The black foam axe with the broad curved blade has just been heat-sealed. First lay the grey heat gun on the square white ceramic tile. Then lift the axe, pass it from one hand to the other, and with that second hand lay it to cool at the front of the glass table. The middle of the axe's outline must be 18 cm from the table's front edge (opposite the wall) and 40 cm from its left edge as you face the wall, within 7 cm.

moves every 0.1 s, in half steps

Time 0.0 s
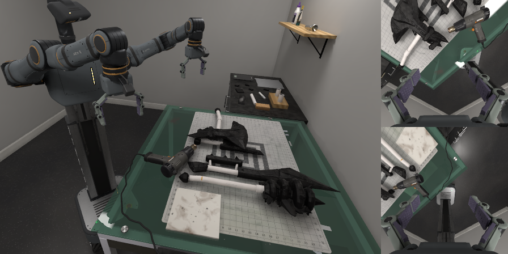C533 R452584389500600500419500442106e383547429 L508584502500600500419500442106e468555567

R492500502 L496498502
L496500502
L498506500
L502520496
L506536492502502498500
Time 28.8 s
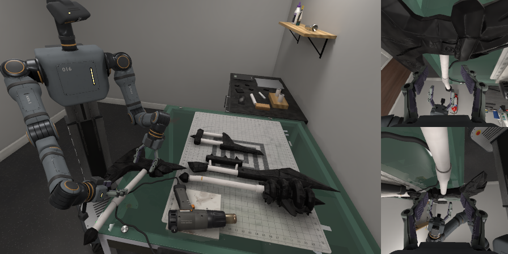C533 R435665390535564568410503544076e364619414 L456665425465588466588518456076e432647506

hold
hold
L498498502
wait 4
L500498502
hold
hold
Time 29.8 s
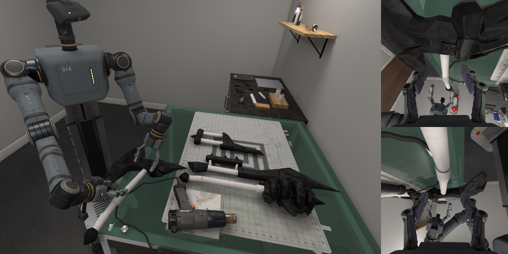C533 R435665390535564568410503544076e364619414 L457664425463587467588520456076e434646506

hold
R500504508500502500484
R506512518
R515526532500500498500
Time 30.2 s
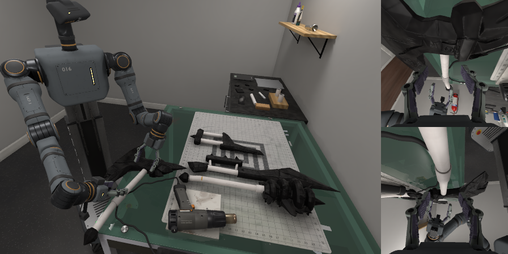C533 R436666391536564568411502545061e364620415 L457664425463587467588520456076e434646506

R523538543
R527546549
R527546549
R523538543498500498500
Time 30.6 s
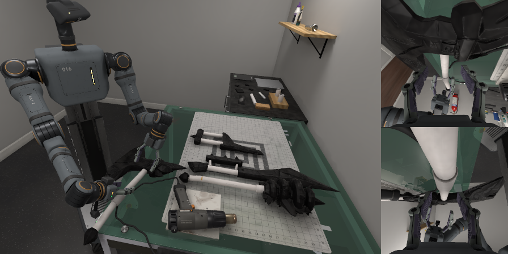C533 R440673398536563569410503544060e366622419 L457664425464587467588520456076e434646506

R517530538 L498498500
R511522528
R507514520
hold
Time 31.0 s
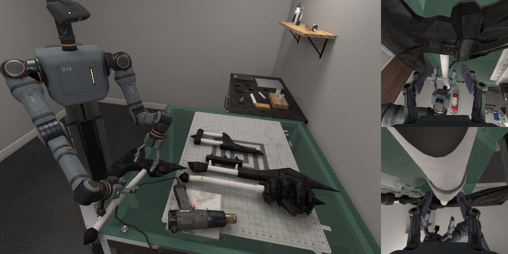C533 R443678404536564568410504544060e367623422 L457664425463587467588520456076e434646506

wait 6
R496498502
hold
hold
R496496502500500500460
R496496502500500500460
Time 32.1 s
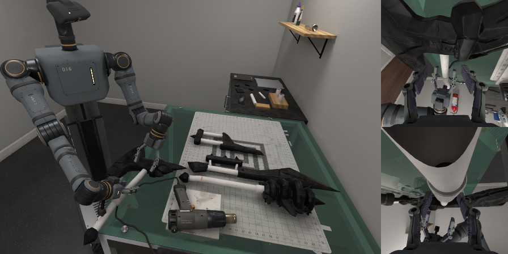C533 R443679404536564568410504544060e367623422 L457664425463587467588520456076e434646506

R496496502500500500460
hold
R496498502500500500460
R496498502500500500460
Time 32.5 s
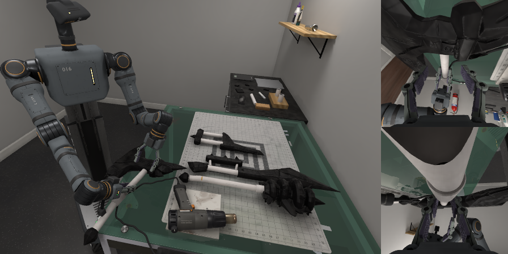C533 R443679404536564568410504544026e367623422 L457664425463587467588520456076e434646506

hold
hold
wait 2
R498494502 L498496502
R498486502e502482496 L498488502e502486496
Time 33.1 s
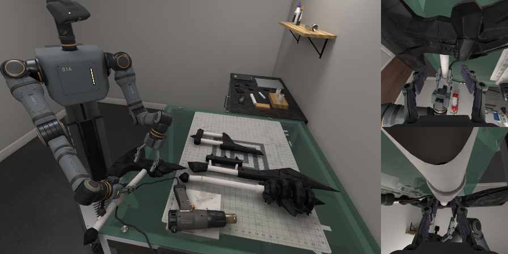C533 R443678404536564568410504544026e367623422 L457664425463587467588520456076e434646506

R498472502e502468496 L498472502e500472496
R496454504e502452496 L498456500e502456496
R494440504e502446496 L498442502e502446494
R494430504e500444498 L496434502e504442494
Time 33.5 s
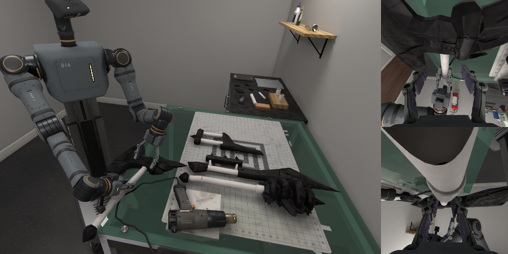C533 R443673404536564568410504544026e367618422 L457658425463587467588520456076e435640506

R496430502e502442496 L496434502e504442494
R496436502502500500500e502440494 L498440500e502444494
R496440502e502440494 L498444500e502446494
R496446502e502440494 L498448500e502446496
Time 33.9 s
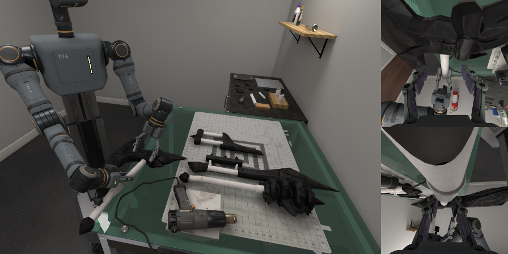C533 R443663404536564568410504544026e367610423 L457649425464587467588520456076e435631505

R496446502e502442494 L498448502e502448496
R496448504e502442494 L498450502e500448498
R496446502e502442494 L498450502e500448498
R496446504e502442494 L498450502e500448496
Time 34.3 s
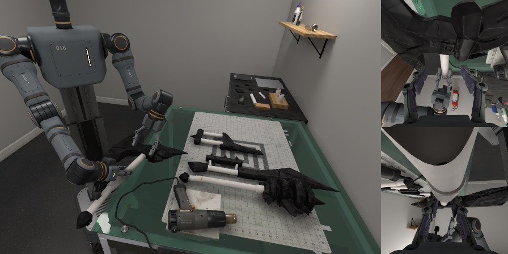C533 R443654404536564568410504544026e367601423 L457639425463587467588520456076e435622505

R496444502e502442494 L498448502e502448496
R496446502e502442494 L496448502e502448496
R496446502e502442494 L496448502e502448496
R496448502e502440494 L496450502e500448496
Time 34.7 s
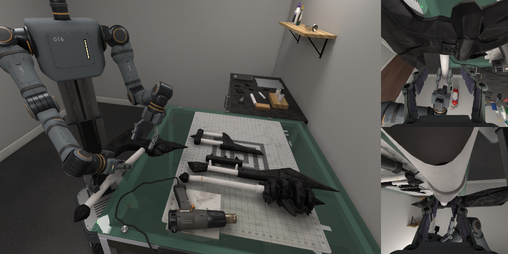C533 R443645404536564568410504544026e367592423 L457631425463587467588520456076e435614505

R496452502e504438492 L498454502e500448498
R496462502e504440490 L498464502e498452498
Re504458490 Le498468498
hold
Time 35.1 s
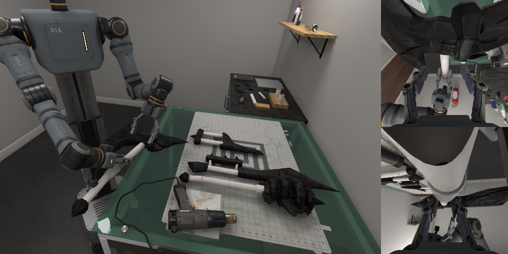C533 R443639403536564568410504544026e367584422 L457625425463587467588520456076e434606506

hold
L498496500
R496494504
hold
L496498502500500500484
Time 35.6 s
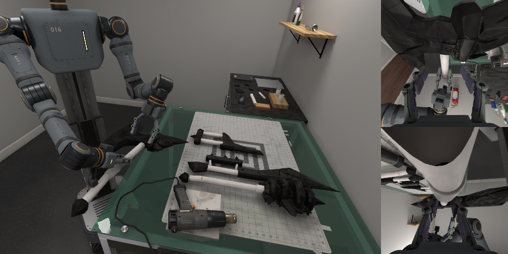C533 R443639403536564568410504544026e367584422 L457625425463587467588520456076e434606506

L492504496
L486516490500500498500
L477534479502498498500
L471550473502498496500
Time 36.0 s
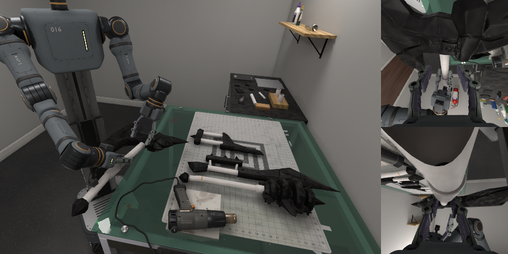C533 R443639404536564568410504544026e367584422 L456627424464587467588520457060e432606504

L469556471
L471552475
L480540483
L486526490
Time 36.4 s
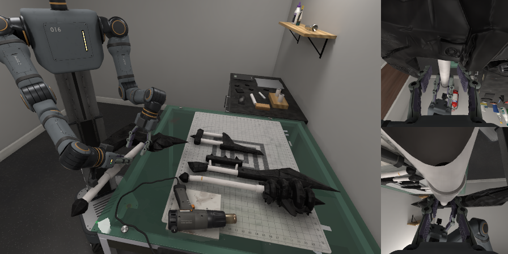C533 R443639403536564568410504544026e367584422 L451637419465588468588520457060e425607501

L492514496
hold
hold
hold
L498496502500498500460
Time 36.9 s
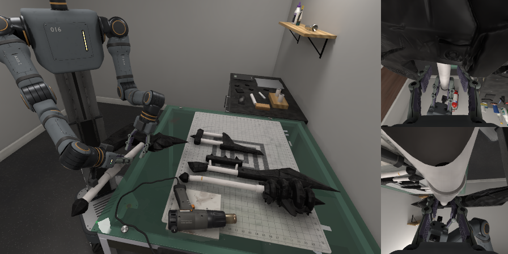C533 R443639404536564568410504544026e367584422 L450639418465588468588519457060e424607501

L498496502500498500460
L498498502500500500460
L498498502500500500460
L498498502500500500460
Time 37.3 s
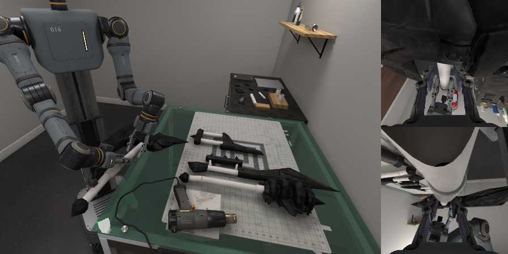C533 R443639404536564568410504544026e367584422 L450639418465588468588519458036e424607501

L498496502500500500464
hold
hold
hold
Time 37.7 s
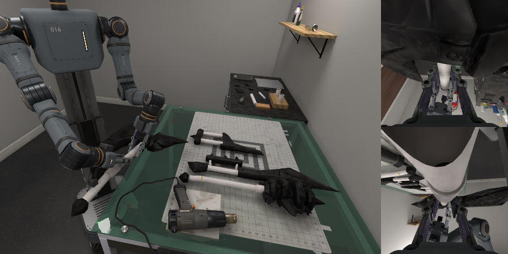C533 R443639404536564568410504544026e367584422 L450639418465588468588520458025e424607501

L498498502
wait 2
R496496502500500500540
R494496502500500500540
R494494500500500500540
R494494502500500500540
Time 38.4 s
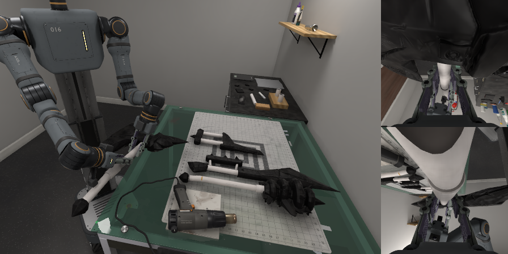C533 R443638403536564568410504544037e367584422 L451639418465588468589519458025e424607501

R496488504500500500539
R496480506 L498496504
R496462504 L502498512
R492442500 L509500526500502500500
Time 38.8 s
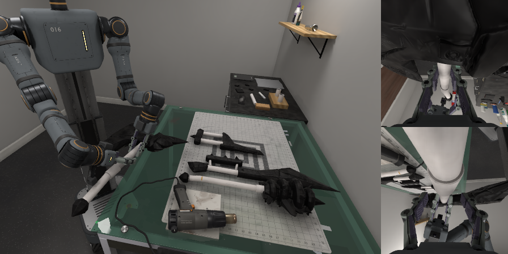C533 R443636403536564568410504544076e366585423 L451639418465588468588519458025e424607501

R488422488 L521506551500504500500
R479412479 L534512575498506502500
R473412465 L549518599
R471420457 L555522615500504502500
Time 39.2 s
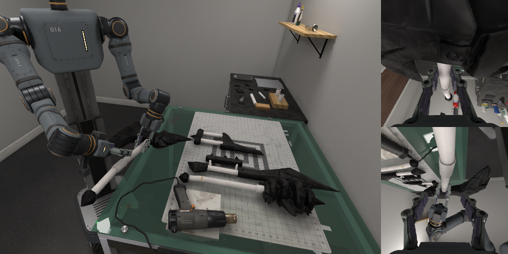C533 R440622400536564567411504545076e365586423 L456641429464588468587519455025e430609513

R475440461 L559524623500504502500
R481458470 L559526625
R488476486 L561524624
R492488494 L559524627502502500500
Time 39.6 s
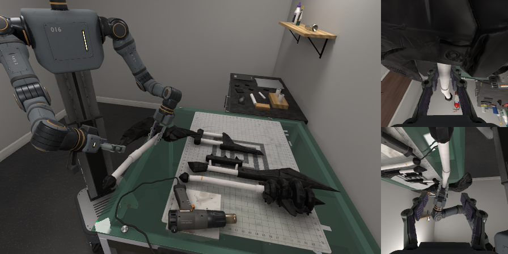C533 R438614394536564568410504544076e364582418 L466646450463587468586520454025e442605536

L559524627
L559524627502504500500
L559522625
L559522625
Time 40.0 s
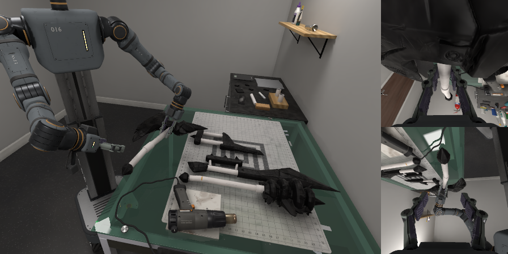C533 R437614394536564568410504544076e364582418 L477651471462587468586520452025e454590557

L557522625
L557522625502502500500
L557520627
L557520627
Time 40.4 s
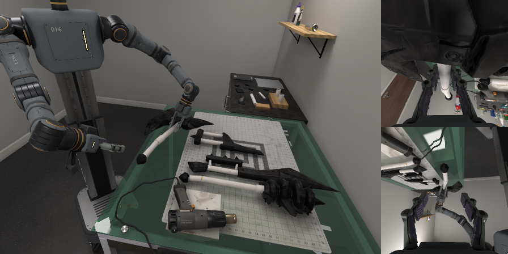C533 R437614394536564568410504544076e364582418 L487655492462587468585520452025e461573568

L557520627
L555520627
L553522623
L547526615502502500500
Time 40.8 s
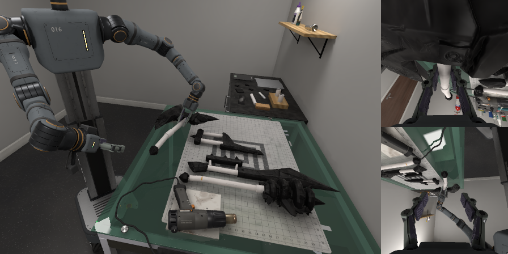C533 R437614394536564568410504544076e364582418 L498659514462587469585520451025e464564571

L534536595
L518550574
L501560546
L489564524
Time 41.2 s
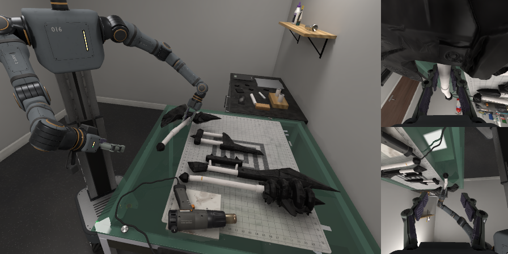C533 R437614394536564568410504544076e364582418 L503667528461587469585520451025e461572569

L482558508
L482548502
L486532500
L490518502
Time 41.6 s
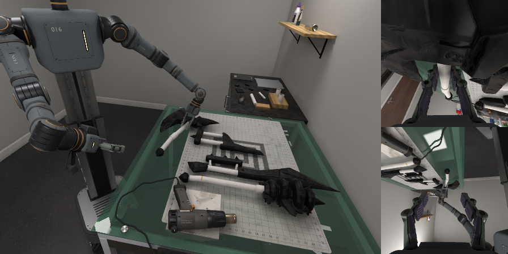C533 R437614394536564568410504544076e364582418 L501677529461587469585520451025e458581564

hold
hold
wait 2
L496498502500500500540
L496498502500500500540
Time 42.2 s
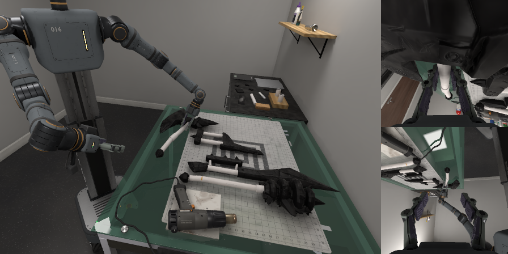C533 R437614394536564568410504544076e364582418 L501678529461587470585521451025e458581563

L498496502500500500540
L498494502500500500540
L500490502500500500540
L502486504500500500531
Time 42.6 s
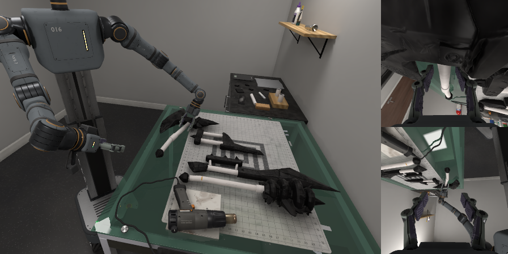C533 R437614394536564568410504544076e364582418 L501677530461587470585521451059e458581564

L508472508
L514456514
L526436515
L536422513
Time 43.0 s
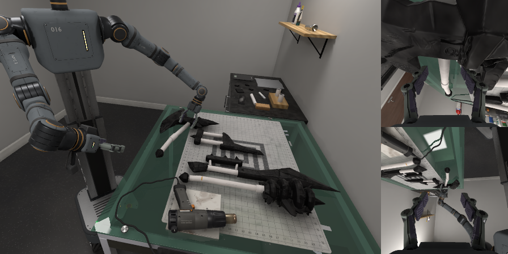C533 R437614394536564568410504544076e364582417 L504671531461587470585521451076e460576566

L548410507
L556404501
L556406495
L552414491
